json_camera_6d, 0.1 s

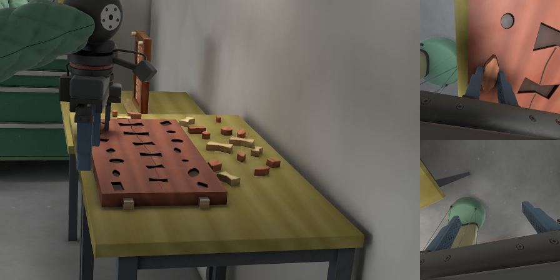R -186 15 1076, -7 96 28, 5 29 -96, 110. L -314 -41 2002, -7 95 29, 99 3 15, 25. Base. Camera 568, 8 -96 -28
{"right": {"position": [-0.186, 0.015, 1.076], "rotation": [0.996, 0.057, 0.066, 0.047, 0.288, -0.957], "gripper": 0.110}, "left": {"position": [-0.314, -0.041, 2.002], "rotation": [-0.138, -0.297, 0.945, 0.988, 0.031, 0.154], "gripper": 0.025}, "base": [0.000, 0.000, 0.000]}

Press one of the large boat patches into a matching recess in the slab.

{"right": {"position": [-0.186, 0.016, 1.076], "rotation": [0.996, 0.057, 0.066, 0.047, 0.287, -0.957], "gripper": 0.110}, "left": {"position": [-0.315, -0.026, 2.007], "rotation": [-0.139, -0.294, 0.946, 0.988, 0.030, 0.155], "gripper": 0.000}, "base": [0.000, 0.000, 0.000]}
